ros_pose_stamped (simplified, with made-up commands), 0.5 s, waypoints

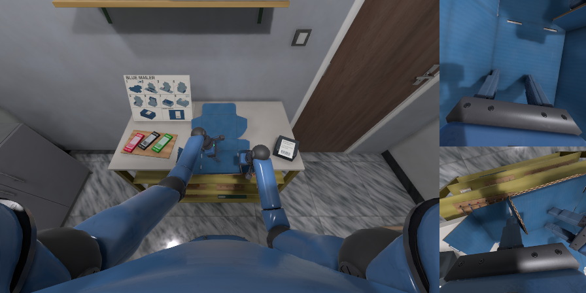R 524 -124 863, 30 21 -93, -1 98 21, 0. L 601 9 820, 0 -43 -90, -100 0 0, 56. Base. Head 0 55. Camera 100 0 1628, 57 0 -82, 0 -100 0
right_pose: {position: {x: 0.5244, y: -0.1237, z: 0.8627}, orientation: {x: 0.010, y: 0.982, z: 0.107, w: 0.154}}
right_gripper: {position: 0.0000}
left_pose: {position: {x: 0.6009, y: 0.0087, z: 0.8195}, orientation: {x: 0.690, y: -0.689, z: 0.158, w: 0.155}}
left_gripper: {position: 0.0557}
base: {forward: 0.0000, left: 0.0000, turn_left: 0.000}
head: {pan: 0.000, tilt: 0.960}

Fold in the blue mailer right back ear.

right_pose: {position: {x: 0.5537, y: -0.1715, z: 0.8705}, orientation: {x: -0.004, y: 0.978, z: 0.136, w: 0.157}}
left_pose: {position: {x: 0.5976, y: 0.0089, z: 0.8098}, orientation: {x: 0.690, y: -0.691, z: 0.155, w: 0.154}}
left_gripper: {position: 0.0560}
base: {forward: -0.0001, left: 0.0000, turn_left: 0.000}
head: {pan: 0.001, tilt: 0.960}
